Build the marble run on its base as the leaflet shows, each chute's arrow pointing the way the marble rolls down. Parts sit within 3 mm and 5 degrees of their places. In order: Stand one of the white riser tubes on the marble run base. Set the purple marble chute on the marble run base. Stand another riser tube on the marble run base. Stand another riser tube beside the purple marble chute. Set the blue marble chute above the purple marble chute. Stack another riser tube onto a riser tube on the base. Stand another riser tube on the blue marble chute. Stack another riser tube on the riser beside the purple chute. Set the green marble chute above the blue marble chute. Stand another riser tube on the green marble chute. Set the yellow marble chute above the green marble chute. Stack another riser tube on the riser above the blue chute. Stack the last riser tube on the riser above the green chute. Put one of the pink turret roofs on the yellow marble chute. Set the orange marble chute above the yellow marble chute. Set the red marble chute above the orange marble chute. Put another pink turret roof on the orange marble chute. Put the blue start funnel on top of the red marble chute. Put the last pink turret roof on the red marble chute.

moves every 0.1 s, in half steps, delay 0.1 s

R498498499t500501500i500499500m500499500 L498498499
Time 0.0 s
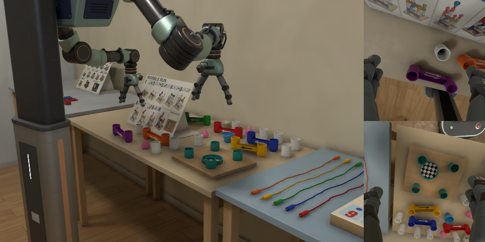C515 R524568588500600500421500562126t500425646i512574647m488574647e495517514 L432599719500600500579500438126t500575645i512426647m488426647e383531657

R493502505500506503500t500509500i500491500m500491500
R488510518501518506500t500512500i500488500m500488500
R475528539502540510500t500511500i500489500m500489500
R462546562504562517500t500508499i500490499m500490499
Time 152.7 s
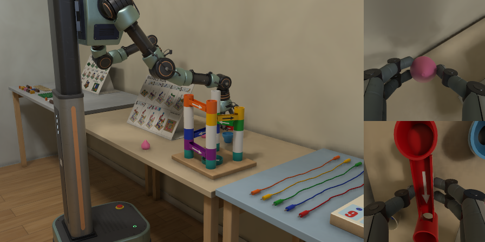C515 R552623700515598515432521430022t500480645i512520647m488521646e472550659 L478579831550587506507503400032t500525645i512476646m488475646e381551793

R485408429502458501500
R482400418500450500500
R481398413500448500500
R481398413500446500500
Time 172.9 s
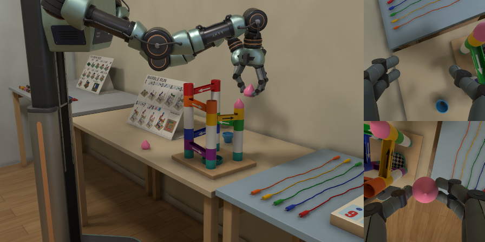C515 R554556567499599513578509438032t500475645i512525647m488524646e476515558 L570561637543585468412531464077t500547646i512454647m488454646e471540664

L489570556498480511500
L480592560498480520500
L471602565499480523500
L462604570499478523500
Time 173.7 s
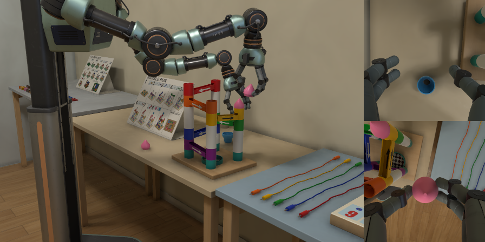C515 R554556567499599513578509438032t500475645i512525647m488524646e476515558 L558600665526594478423507437077t500547646i512454647m488454646e462547679

L454576564502480518500
L463560546502484512500
L474544530503490508500
L487522511501496504500
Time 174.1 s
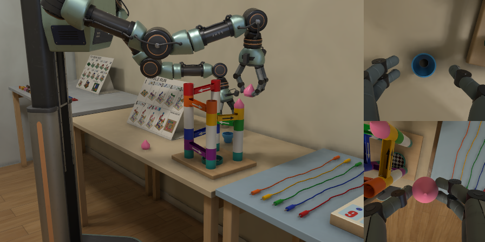C515 R554556567499599513578509438032t500475645i512525647m488524646e476515558 L550614675519596482430500428077t500547646i512454647m488454646e459548684

hold
L499496498
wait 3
L497496499
hold
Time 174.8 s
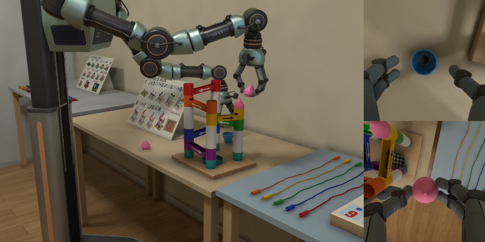C515 R554556567499599513578509438032t500475645i512525647m488524646e476515558 L550614675519597482430500428077t500547646i512454647m488454646e460548684

hold
hold
L497514497t500495500i500505500m500505500
L497532497
L497550497t500495500i500505500m500505500
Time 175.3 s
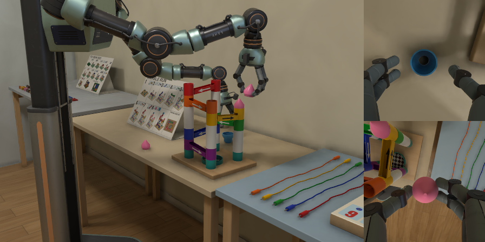C515 R554556567499599513578509438032t500475645i512525647m488524646e476515558 L550618675518597482430500428071t500544646i512456647m488457646e460548683

L499554498t500495500i500505500m500505500
L497546497t500496500i500505500m500505500
L497528499t500495500i500505500m500505500
L496512499t500495500i500505500m500505500
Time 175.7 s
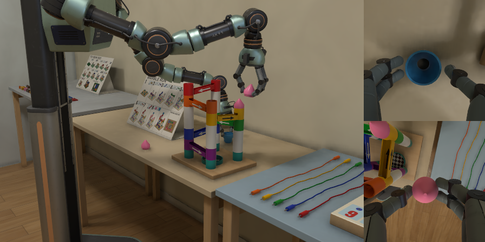C515 R554556567499599513578509438032t500475645i512525647m488524646e476515558 L550628675518597482430500428060t500539646i512462647m488462646e463546682

Lt500495500i500505500m500505500
Lt500495500i500505500m500505500
Lt500495500i500505500m500505500
Lt500500499i500500499m500501500
Lt500495499i500503499m500503500
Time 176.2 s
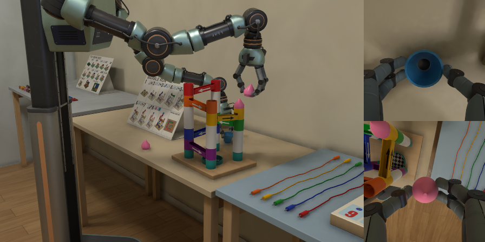C515 R554556567499599513578509438032t500475645i512525647m488524646e476515558 L550628675519597482430500428052t500535646i512466647m488466647e463546681

R498496501499502498500 Lt500490498i500507499m500506499
R503496508502514493500 L499484498t500486498i500510499m500509499
R508494518504528488500 L501466497
R516492535506546481500 L504436488t500487497i500511498m500510498
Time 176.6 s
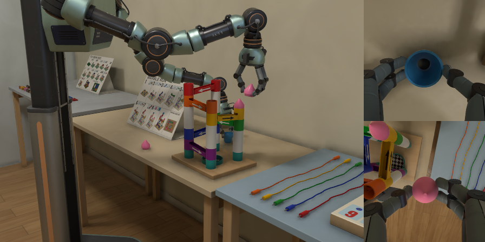C515 R555556568503599513574507434032t500475645i512525647m488524646e475518559 L550626675519597482430500428050t500533645i512466647m488467647e462547682

R522490545506560475500 L509410476
R520492542506554475500 L516392461
R515492531504540482500 L524380452
R507496515503522491500 L528378444
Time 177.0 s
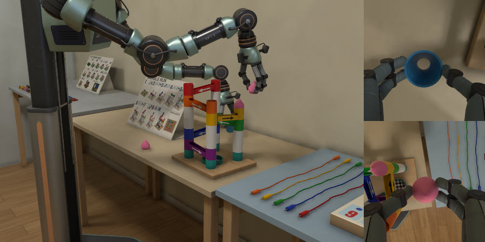C515 R560555576524596512546500411032t500475645i512525647m488524646e470524566 L553608669519597482430500428050t500533645i512466646m488467646e463547679

L529380442
R499498496 L528380440
L527380442
L526380445
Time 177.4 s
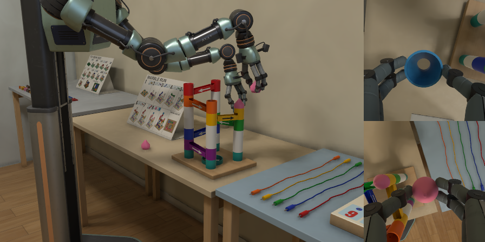C515 R561555577527596512540500408032t500475645i512525647m488524646e470525567 L559583657519597482430500428050t500533645i512466646m488467646e471541672

L528378444
L528378444
L528380444500498500500
L525384447
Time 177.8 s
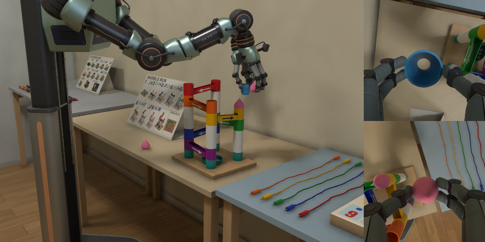C515 R561554577527596512540500408032t500475645i512525647m488524646e470525567 L565559646519597482431500428050t500533645i512466646m488467646e481528663

L523392450
L517418463
L510442473
L502472489
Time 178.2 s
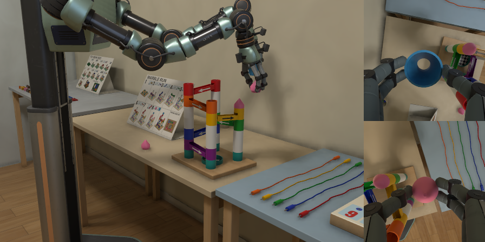C515 R561555577527596512540500408032t500475645i512525647m488524646e470525567 L570539637519597482431500427050t500533645i512466646m488467646e488516658

hold
hold
hold
L497498499
B497500500
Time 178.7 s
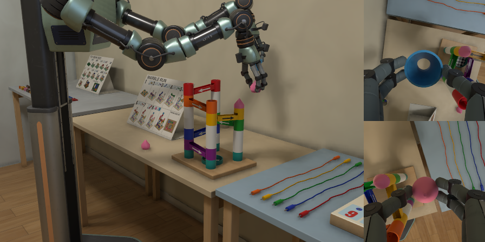C515 R561555577527596512540500409032t500475645i512525647m488524646e470525567 L571537636519597482431500428050t500533645i512466646m488467646e488515657

B486500500
B471500499
B456500499
B446500499
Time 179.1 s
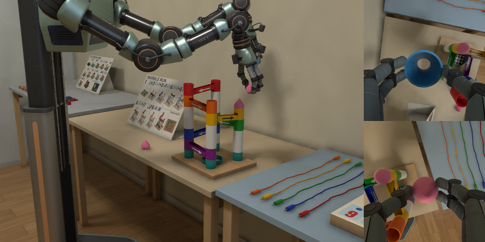C515 R552555578526596512540500408032t500475645i512525647m488524646e459525568 L562538637518597482431500428050t500533645i512466646m488467646e478515658

B439499499
B437499498
B440499498
B448500499
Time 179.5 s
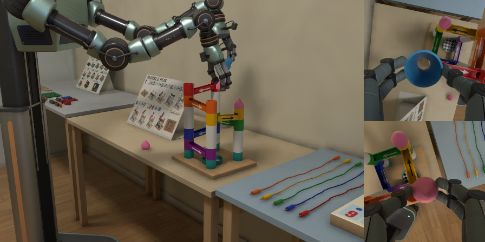C515 R524554580527596512540500408032t500475645i512525647m488524646e434525570 L535537638519597482431500428050t500533645i512466646m488467646e453515660

B461500499
B474500499
B489500500
hold
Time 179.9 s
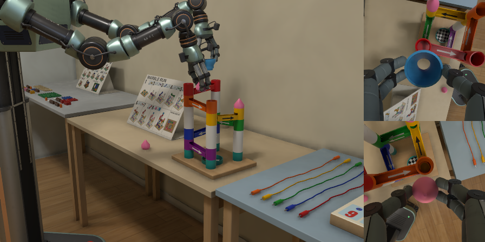C515 R512554581527596512540500408032t500475645i512525647m488524646e422524571 L523537640519596482431500428050t500533645i512466646m488467646e441514661

L504502499
hold
hold
hold
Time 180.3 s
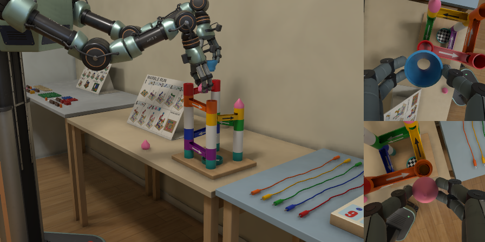C515 R515555581526596512540500408032t500475645i512525647m488524646e423525571 L525538640518597482431500428050t500533645i512466646m488467646e442515661

hold
hold
hold
hold
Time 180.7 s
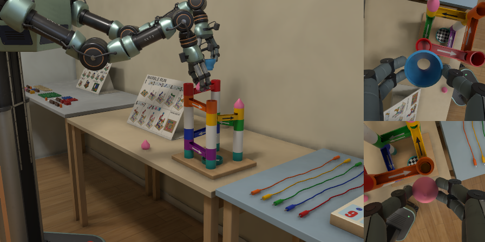C515 R513555581527596512540500408032t500475645i512525647m488524646e422525571 L524537640519597482431500428050t500533645i512466646m488467646e441515661

hold
L502502493
L510508486
L521514476
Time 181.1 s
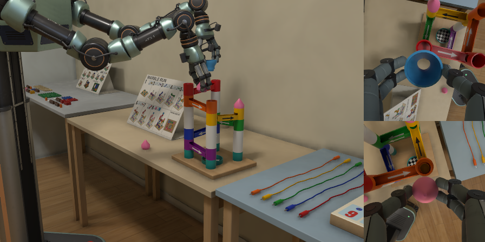C515 R513554581527596512540500408032t500475645i512525647m488524646e422525571 L525538638519597482431500428050t500533645i512466646m488467646e442513661

L529520473503500501500
L524526477
L512526485
L502526493
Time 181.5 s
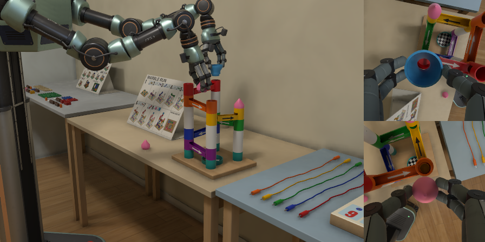C515 R514555581527596512540500408032t500475645i512525647m488524646e422525571 L531544634517597483430500428050t500533645i512466646m488467646e444507659

L497520499
L496518499
Rt500512497i500490498m500489496 L496514499
L496508499
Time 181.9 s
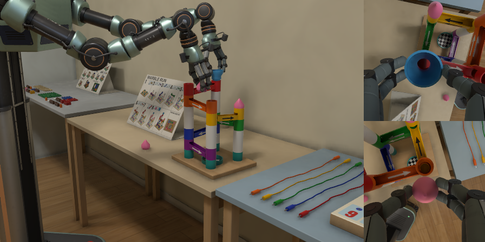C515 R513554581527596512540500408032t500475645i512524647m488524646e422525571 L531548633518597483431500428050t500533645i512466646m488467646e443508659

hold
hold
hold
hold
hold
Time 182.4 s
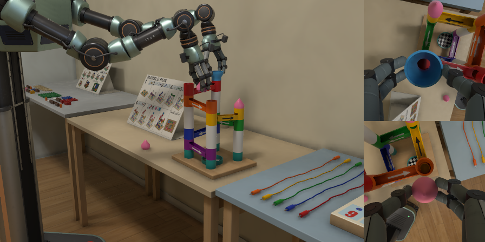C515 R514554581527596512540500408032t500474646i512524647m488523646e422525571 L531549633518597483431500428050t500533645i512466646m488467646e443509658

L494500502
hold
hold
hold
R508504504 L496498501t500491498i500508499m500508498
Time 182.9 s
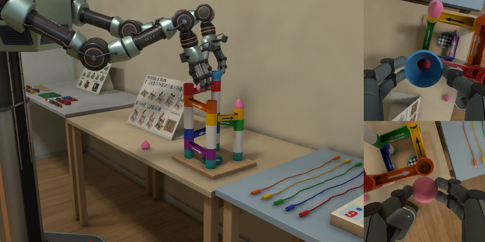C515 R514554581527596512540500408032t500474646i512524647m488523646e422525571 L531549634518597483431500428050t500533645i512466646m488467646e443509659

R518510509 L496496501t500497500i500503500m500503500
R530514513 Lt500501500i500499500m500499500
R537520515501500497500 L496492499t500502500i500498500m500498500
R529524511 L496482499t500503500i500496500m500496500
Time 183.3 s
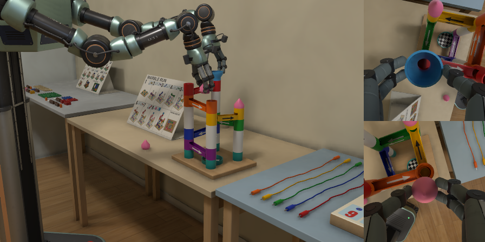C515 R519557583527596512540500408032t500474646i512524647m488523646e426519570 L531549634518597483431500428053t500535646i512465647m488466647e443509659

R517528507 L494470502500502500500t500504500i500496500m500496500
R506524504m500491497 L491460511498508501500t500511500i500490500m500490500
R501522502 L485460524494518502500i500492500
R496518501 L474480547491536503500t500507500m500493500
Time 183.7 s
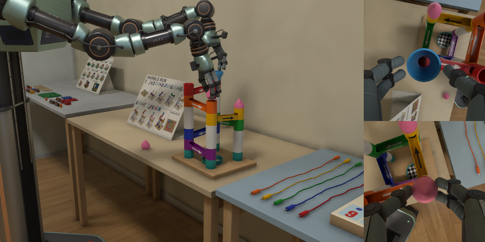C515 R523563584527595512540500408032t500474646i512524647m488523646e427517570 L530543635517597481428499431066t500542646i512458647m488459647e444508661

R496514499 L463506570489554504500
R496508499 L449534585487570500500
L436550590485584493500
L424568579485588486500
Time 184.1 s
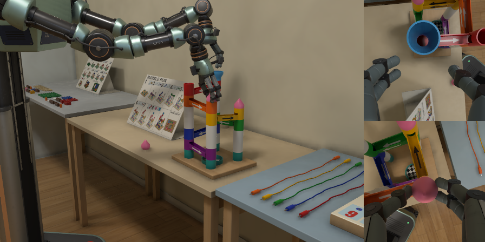C515 R523566584528595512540500408032t500474646i512524647m488523646e427517570 L522546649506595469406495466075t500546646i512455647m488455647e442517674

L420582562487588481500
L421594536490578478500
L420604519493570475500
L424604501497556473500
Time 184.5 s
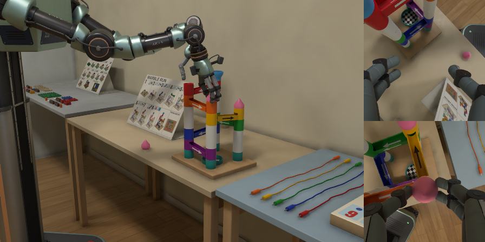C515 R523566584528595512540500408032t500474646i512524647m488524646e427517570 L506564661498592460403508524075t500546646i512455647m488455647e428536686

L426606487499546473500
L425610473500536475500
L426606468503526478500
L424600469506516485500
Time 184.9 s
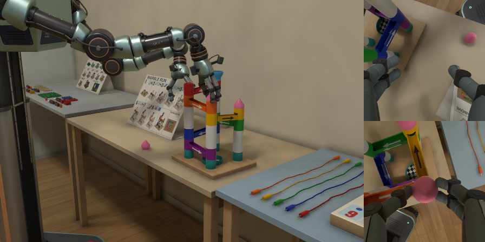C515 R523566584528595512540500408032t500474646i512524647m488524646e427517570 L491586658502591459418525552075t500546646i512455647m488455647e409551686

L416600472509508495500
L409596481513504506500
L405588488514500516500
L404576497517500524500
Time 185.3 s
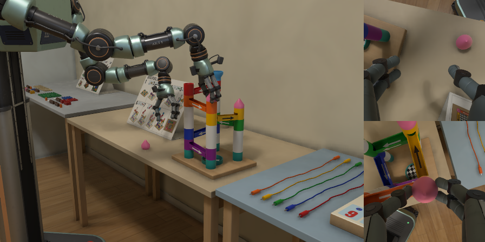C515 R522566584528595512540500408032t500474646i512524647m488523646e427517570 L473607653501594466422522559075t500546646i512455647m488455647e392559680

L408564502516500528500
L427546504512500523500
L448530503508500518500
L473512503505500509500
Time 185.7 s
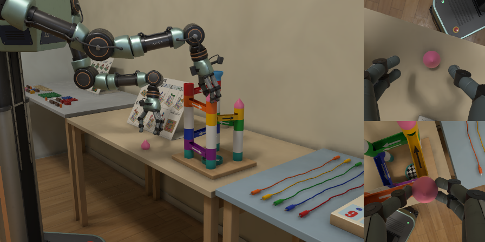C515 R522566584528595512540500408032t500474646i512524647m488524646e427517570 L456619654485596475420503560075t500546646i512455647m488455647e385561677

hold
L497498499
hold
hold
hold
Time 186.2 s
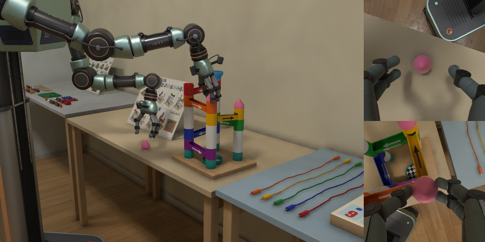C515 R523566584528595512540500408032t500474646i512524647m488524646e427517570 L454620654483596476420500560075t500546646i512455647m488455647e385561676

L499498498
L501498497
hold
L500498500
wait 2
Rt500507498i500495499m500496499 L497514499t500495500i500505500m500505500
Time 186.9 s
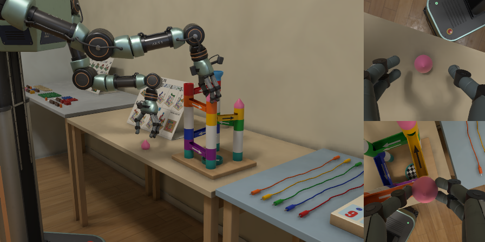C515 R523566584528595512540500408032t500474646i512524647m488524646e427517570 L454620654483596476420500560075t500546646i512455647m488455647e385561676

R498496501t500499500i500499500m500499500 L498532501
Rt500498500i500501500m500501500 L498548501i500505500m500505500
R497492499t500497500i500503500m500503500 L498554501t500495500i500505500m500505500
R496484499t500497500i500504500m500504500 L497546499t500495500i500505500m500505500
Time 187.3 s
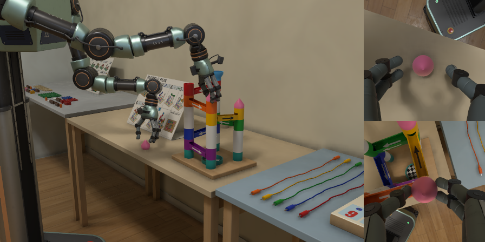C515 R523565584528595512540500408036t500472646i512526647m488525646e427517570 L454630654482596476420500560064t500541646i512460647m488460647e386561676

R496472499t500493499i500509499m500508500 L499530498500500500500t500495500i500505500m500505500
R498452501t500492500i500510500m500509501 L499514498t500495500i500505500m500505500
R502434499499500498500i500507500 Lt500495500i500505500m500505500
R515438501499498492500i500504500 Lt500495500i500505500m500505500
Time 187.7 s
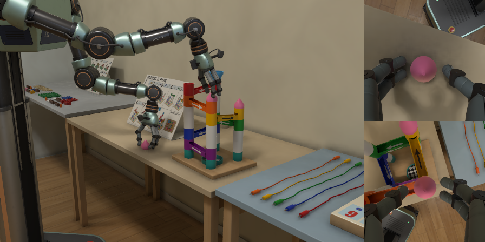C515 R523557584528595512540500408053t500464646i512535647m488534647e428514570 L455634654482596476420500560053t500535646i512466647m488466647e387561676

R527454504500496487500m500502500 Lt500495500i500505500m500505500
R534472505499494485500 Lt500495500i500505500m500505500
R531486504499496485500 Lt500495500i500505500m500505500
R518494502499498490500 Lt500495500i500505500m500505500
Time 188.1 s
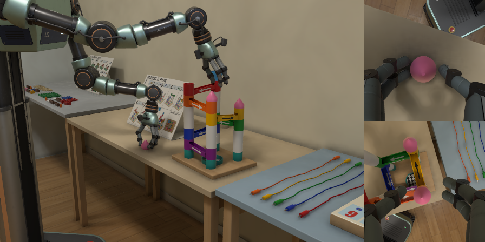C515 R530550586536592512542495410055t500463646i512536647m488535647e430510570 L454634654482596476420500560041t500530646i512471647m488471647e387561676

R504496501 Lt500494500i500505500m500505500
Lt500494500i500505500m500505500
Lt500499500i500505500m500502500
Lt500496498i500503499m500503499
Lt500491497i500506498m500507498
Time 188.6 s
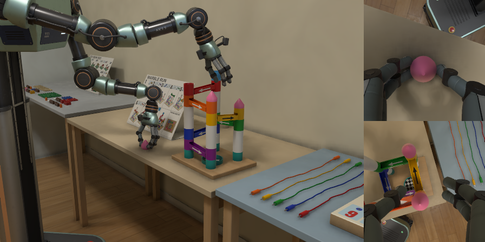C515 R531550586538592512542494410055t500463646i512536647m488536647e430509570 L454634654482596476420500560035t500527646i512475647m488474647e387561676

Lt500486495i500509497m500509497
L498498501t500487496
Lm500509497
hold
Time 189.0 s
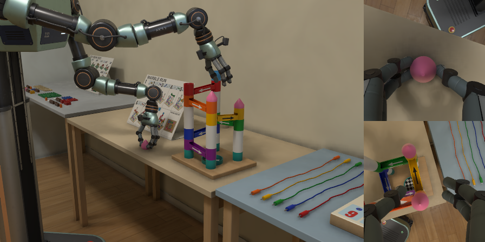C515 R531550586538592512542494410055t500463646i512536647m488536647e430509570 L454634654482596476420500560033t500525645i512475647m488475646e387561676

L497496499m500509498
L499482498
L505464496500498500500
L521440487500494500500
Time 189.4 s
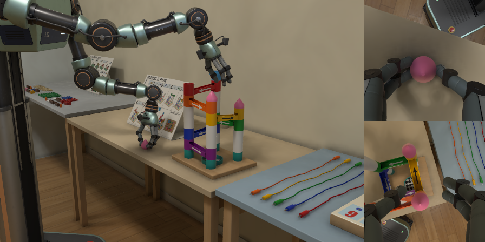C515 R531550586538592512542494410055t500463646i512536647m488536647e430509570 L455632654482596476420500560033t500525645i512475647m488475646e387561676

L538422474499488503500
L560412460497482503500
L575412453497478503500
L582412449497476503500
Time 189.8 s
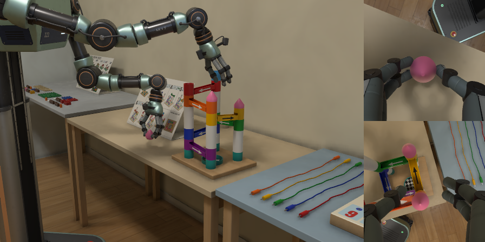C515 R531550586538592512542494410055t500463646i512536647m488536647e430509570 L464617648484595473414499551033t500525645i512475647m488475646e396558672

L573420454497478503500
L554440467497484503500
L535458478498490501500
L517478488500494500500
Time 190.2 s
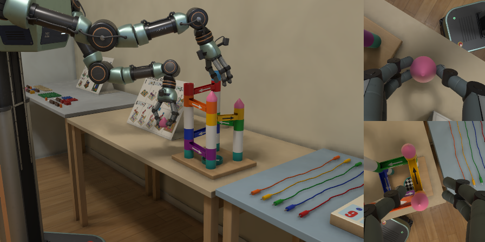C515 R531550586538592512542494410055t500463646i512536647m488536647e430509570 L478602639485594469408498539033t500525645i512475647m488475646e408552667

hold
hold
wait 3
L496498501
hold
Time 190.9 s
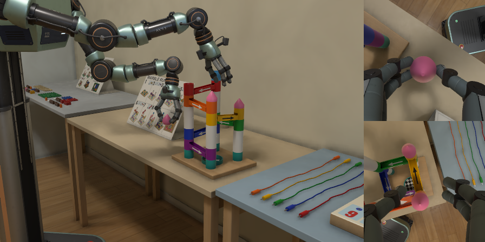C515 R531550586538592512542494410055t500463646i512536647m488536647e430509570 L480601638486594469407498537033t500525645i512475647m488475646e409552667

hold
hold
R496494499 L497494499
R496482499e503478497 L497482499e504482501
R496464499e503460497 L497464499e504464501
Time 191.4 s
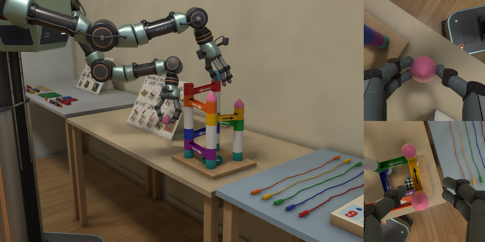C515 R531549586538592512542494410055t500463646i512536647m488536647e430509570 L480599638486594469407498537033t500525645i512475647m488475646e409551667

R496450499e503448497 L498450501e504452501
R496442499e503444497 L498442501e504452501
R496448499e503448497 L497448499e504454501
R496452499e503450497 L499452498e504454501
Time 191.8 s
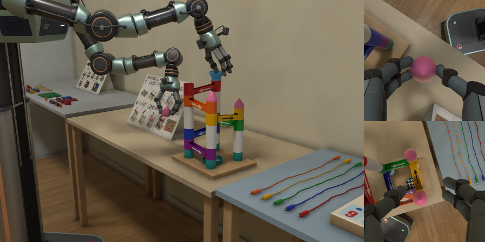C515 R531538586538592512542494410055t500463646i512536647m488536647e430499570 L480589638486594469407499537033t500525645i512475647m488475646e409542667

R496458499e503452497 L497458499e504456501
R497458499e503452497 L498458501e504456501
R496460499e503454497 L498462501e503456501
R496470499e501458497 L498472501e503458501
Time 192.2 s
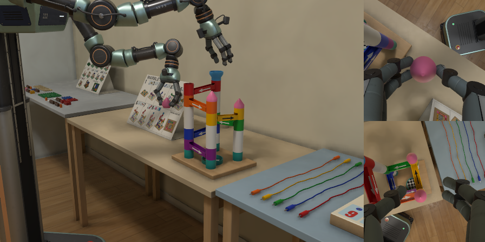C515 R531530586538592512542494410055t500463646i512536647m488536647e430490570 L480581638486594469407498537033t500525645i512475647m488475646e409533667

Le503474501
L496496499
hold
hold
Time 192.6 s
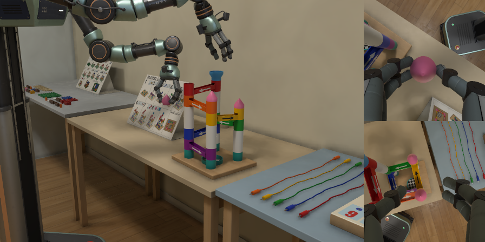C515 R531529586538592512542494410055t500463646i512536647m488536647e430488570 L479579638486594469407498537033t500525645i512475647m488475646e409530667

hold
L499478498
L504458494500496500500
L523432481501488497500
